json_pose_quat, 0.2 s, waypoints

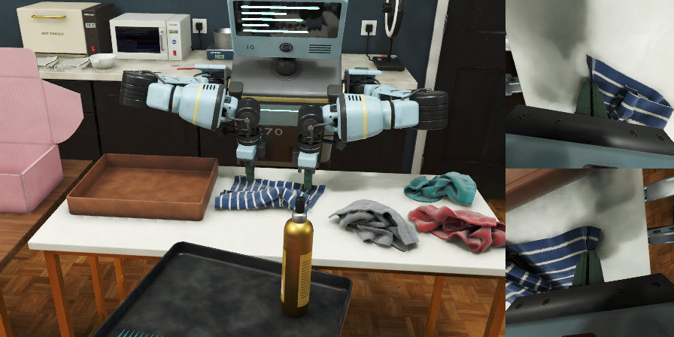R 352 -90 825, -14 2 -99, -98 13 14, 2. L 387 81 825, -14 2 -99, 98 -13 -15, 2. Base. Camera 1674 38 1477, -90 -8 -43, -9 100 1
{"right": {"position": [0.352, -0.090, 0.825], "rotation": [0.044, 0.656, -0.752, -0.054], "gripper": 0.002}, "left": {"position": [0.387, 0.081, 0.825], "rotation": [0.056, -0.749, -0.658, 0.047], "gripper": 0.002}, "base": [0.000, 0.000, 0.000]}

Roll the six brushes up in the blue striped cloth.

{"right": {"position": [0.344, -0.088, 0.821], "rotation": [0.049, 0.655, -0.751, -0.063], "gripper": 0.004}, "left": {"position": [0.378, 0.082, 0.821], "rotation": [0.061, -0.749, -0.658, 0.050], "gripper": 0.003}}
